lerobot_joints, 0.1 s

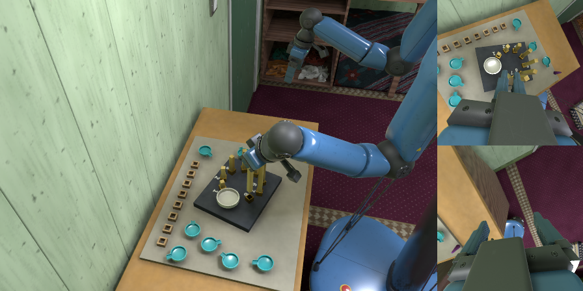R joints -2 10 103 0 -103 2, 524 -200 153, 17 0 -98, 0 -100 0, 94. L joints 41 2 119 36 -107 -48, 447 363 223, 48 -33 -81, -42 -90 12, 12. Torso joints 830. Camera 175 1003 935, 36 -63 -69, -88 -47 -3
{"right_j1.pos": -2.1, "right_j2.pos": 9.8, "right_j3.pos": 103.3, "right_j4.pos": -0.2, "right_j5.pos": -103.0, "right_j6.pos": 1.8, "right_grip.pos": 100, "left_j1.pos": 40.6, "left_j2.pos": 1.9, "left_j3.pos": 119.0, "left_j4.pos": 36.2, "left_j5.pos": -106.8, "left_j6.pos": -48.2, "left_grip.pos": 13, "t1.pos": 830.1}

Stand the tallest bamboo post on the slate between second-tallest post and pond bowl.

{"right_j1.pos": -2.1, "right_j2.pos": 9.8, "right_j3.pos": 103.3, "right_j4.pos": -0.2, "right_j5.pos": -103.0, "right_j6.pos": 1.8, "right_grip.pos": 100, "left_j1.pos": 41.2, "left_j2.pos": 1.4, "left_j3.pos": 117.5, "left_j4.pos": 36.1, "left_j5.pos": -105.4, "left_j6.pos": -49.8, "left_grip.pos": 0, "t1.pos": 830.2}
